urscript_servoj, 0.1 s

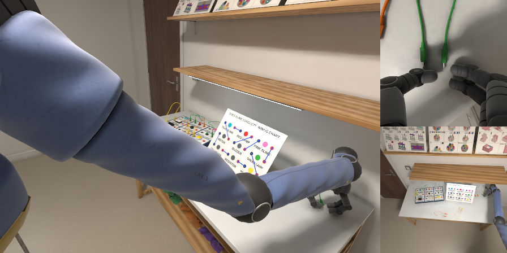R joints 18 41 63 45 -31 -89 74, 430 -1097 11, 0 -1 -100, -40 -91 0, 21, tips 0 -23 159, 15 21 160, -15 21 160. Torso joints 891. Base. Camera -160 -462 691, 90 -8 -42, -8 -100 1
servoj([0.3149, 0.7226, 1.0978, 0.7922, -0.5344, -1.5546, 1.2997])
rq_move(220)
set_thumb([0.000, -0.023, 0.159])
set_index([0.015, 0.021, 0.160])
set_middle([-0.015, 0.021, 0.160])
set_torso([0.891])
set_base([0.000, 0.000, 0.0000])

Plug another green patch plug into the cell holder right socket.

servoj([0.3120, 0.7217, 1.0956, 0.7866, -0.5312, -1.5464, 1.2983])
set_middle([-0.015, 0.021, 0.161])
set_base([0.000, 0.000, -0.0002])
